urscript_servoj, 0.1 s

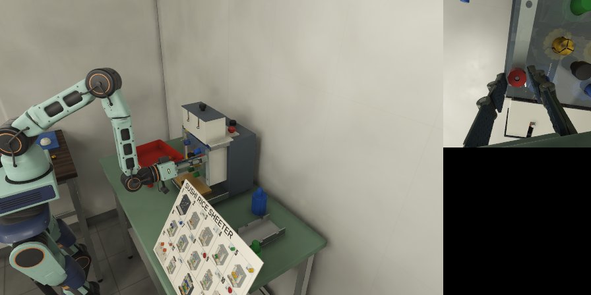R joints 23 56 -13 122 -30 -93 -14, 612 -212 241, 100 0 0, 0 91 -41, 40. Torso joints 435. Base. Camera 148 -1110 841, 47 74 -48, 84 -54 0
servoj([0.4032, 0.9825, -0.2192, 2.1218, -0.5150, -1.6240, -0.2407])
rq_move(180)
set_torso([0.435])
set_base([0.000, 0.000, 0.0000])

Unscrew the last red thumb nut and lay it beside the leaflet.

servoj([0.5339, 0.9640, -0.0870, 2.1207, -0.5891, -1.5597, 0.1867])
